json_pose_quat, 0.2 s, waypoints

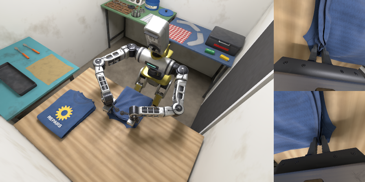R 492 -121 803, -6 0 -100, 100 4 -6, 14. L 485 84 801, -7 0 -100, -100 -4 7, 15. Base. Camera 915 274 1841, -55 -25 -80, -51 86 8
{"right": {"position": [0.492, -0.121, 0.803], "rotation": [0.022, -0.693, -0.720, 0.024], "gripper": 0.014}, "left": {"position": [0.485, 0.084, 0.801], "rotation": [0.023, 0.720, -0.693, -0.025], "gripper": 0.015}, "base": [0.000, 0.000, 0.000]}

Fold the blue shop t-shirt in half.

{"right": {"position": [0.496, -0.120, 0.802], "rotation": [0.016, -0.693, -0.720, 0.022], "gripper": 0.022}, "left": {"position": [0.489, 0.084, 0.800], "rotation": [0.021, 0.720, -0.693, -0.019], "gripper": 0.022}}
